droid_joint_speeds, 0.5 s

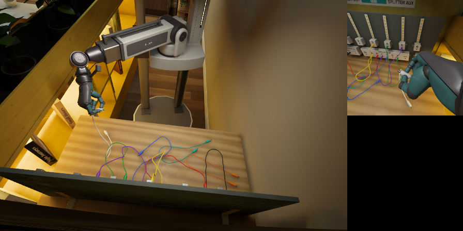R joints 55 92 56 46 -75 -25, 510 -365 247, 22 52 -83, 92 -39 0, 0, tips 18 37 104, 19 58 104, 7 32 70, -8 28 64, -17 31 56. Torso joints 705. Base. Camera 1011 -160 899, -57 15 -81, 12 99 9

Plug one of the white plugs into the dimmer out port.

[0.03, 0.05, -0.025, 0.56, 0.17, 0.62, 1.00, 0.002, 0.006, -0.006, 0.002, -0.005, -0.006, 0.000, 0.000, 0.000, 0.000, 0.000, 0.000, 0.000, 0.000, 0.000, 0.000, 0.000, 0.000, 0.000]
